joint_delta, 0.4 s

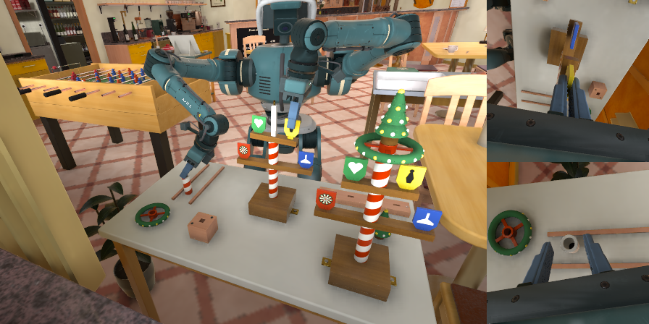R joints 110 35 -130 105 85 -92 -22, 436 -293 94, -2 -58 -81, -100 4 0, 44. L joints 119 20 -103 80 -58 87 -45, 487 51 294, -2 -13 -99, 98 -20 1, 5. Torso joints 282. Base. Camera 1142 64 550, -85 -19 -49, -19 98 -5

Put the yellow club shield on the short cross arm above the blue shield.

R500500500499500500500500 L492504501500502495495495 B500500500
